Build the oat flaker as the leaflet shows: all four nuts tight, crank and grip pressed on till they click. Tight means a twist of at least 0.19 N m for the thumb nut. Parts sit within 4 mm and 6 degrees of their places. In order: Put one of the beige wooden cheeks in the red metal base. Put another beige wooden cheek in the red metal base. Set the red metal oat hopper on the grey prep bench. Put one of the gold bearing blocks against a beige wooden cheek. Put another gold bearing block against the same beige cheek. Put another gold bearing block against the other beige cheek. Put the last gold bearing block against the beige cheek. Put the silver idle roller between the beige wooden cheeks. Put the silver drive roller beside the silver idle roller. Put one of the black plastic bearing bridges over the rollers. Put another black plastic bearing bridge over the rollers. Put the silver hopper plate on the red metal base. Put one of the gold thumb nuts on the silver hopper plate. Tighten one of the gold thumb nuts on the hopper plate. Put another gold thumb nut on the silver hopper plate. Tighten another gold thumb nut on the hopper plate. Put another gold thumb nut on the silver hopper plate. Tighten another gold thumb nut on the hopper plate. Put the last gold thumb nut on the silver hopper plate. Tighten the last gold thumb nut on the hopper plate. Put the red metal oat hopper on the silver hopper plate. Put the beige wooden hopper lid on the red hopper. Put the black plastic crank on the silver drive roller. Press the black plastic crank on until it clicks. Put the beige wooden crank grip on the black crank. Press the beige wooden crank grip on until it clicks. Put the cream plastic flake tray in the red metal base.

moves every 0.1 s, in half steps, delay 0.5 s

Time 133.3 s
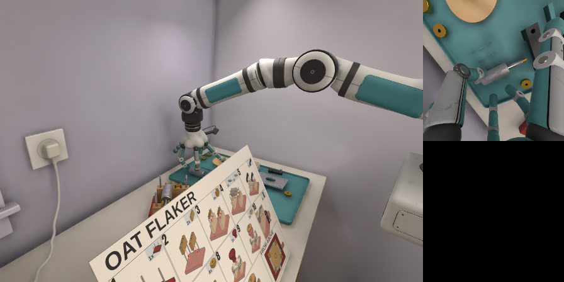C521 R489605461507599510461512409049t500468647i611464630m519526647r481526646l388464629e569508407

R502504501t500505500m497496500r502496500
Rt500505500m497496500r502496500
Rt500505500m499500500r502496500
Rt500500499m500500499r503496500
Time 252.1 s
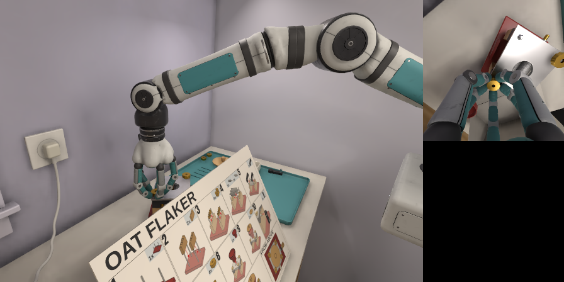C521 R468588385501600500594500465023t500480647i519494647m511516647r488515647l482494647e564494374

R504496499500606500500r508488493
R504496499500606500500i488504494
R504496499500606500500
R504496499500606500500
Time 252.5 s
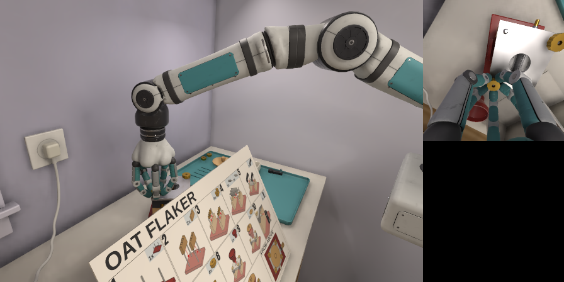C521 R468588385500600500558500419021t500482647i518494646m511515646r489515647l483495646e565493374

R504496499500606500500
R504498499500606500500
R504498499498606499500
R504496499498606499500
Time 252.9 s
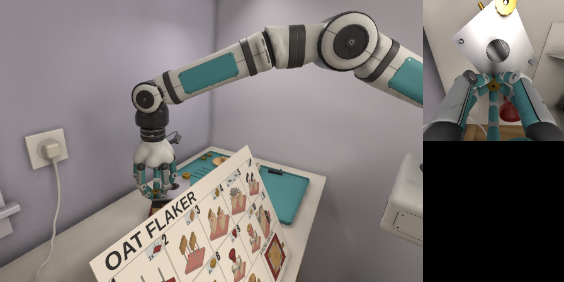C521 R468588385500600500484500401021t500482647i518494646m511515646r489515647l482495646e565493374

R504496499500606500500
R504498499500606500500
R504496499500606500500
R504496499500606500500
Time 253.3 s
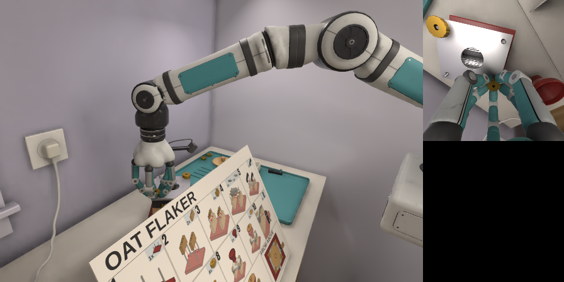C521 R468588385500600500425500434021t500482647i518494646m511515646r489515647l482495646e565493374

R502498499500606500500
R502496499500606500500
R504496499500606500500
R504498501500608500500
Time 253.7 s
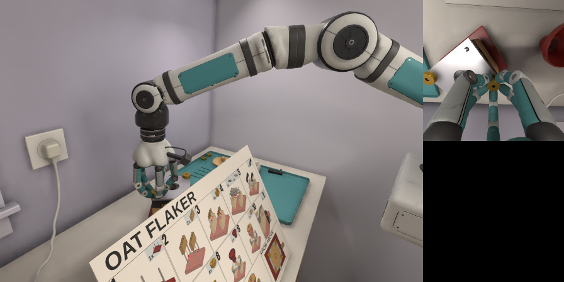C521 R468588385500600500401500516021t500482647i518494646m511515646r489515647l483495646e565493374

R504496501499608502500
R504496501499606502500t500509496i488504493m493491495r507487493l511501495
R504496501500606500500
R502498499500606500500
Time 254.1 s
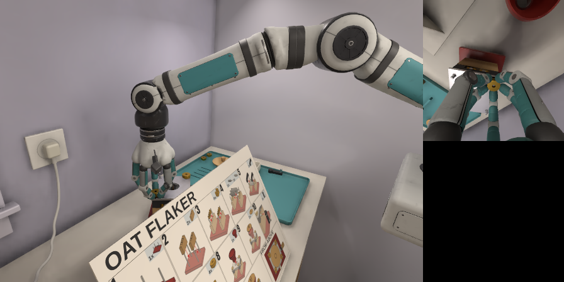C521 R468588385500600500442500581021t500482647i518494646m511515646r489515647l483495646e564494374

R502498499500606500500
R504496499500606500500
R504498499500606500500
R504498499500604500500t500507497i491503495m495494496r506491495l509502496
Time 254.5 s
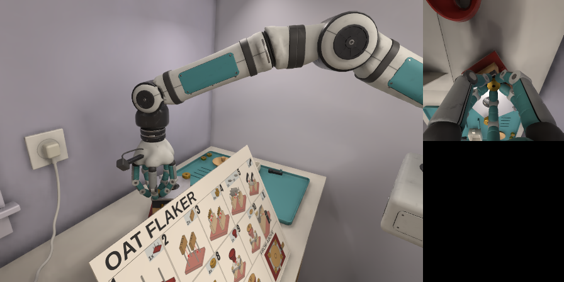C521 R468588385500600500507500600021t500482647i518494646m511515646r489514647l483494646e565494374

R504496501500596500500t500502499i497501499m498498499r502497499l503501499
R504498501500582500500t500500499i500501500m500501500r500501500l499500500
R504498499500550500500t500499500i501500500r500501500
Rm500501500r499501500
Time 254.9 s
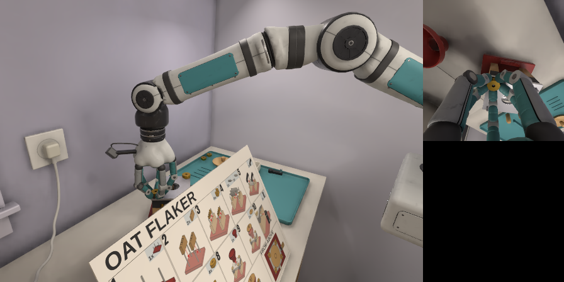C521 R468588385500600500575500566021t500482647i518494646m511515646r489514647l483494646e565494374

R502498501t500499500i501500500m501501500l499499500
R502498501t500498499i502499499m502503499r498502499l497499499
Rt500495499i505499499m503504500r497504499l495498500
Rt500496500i504499500l496499500
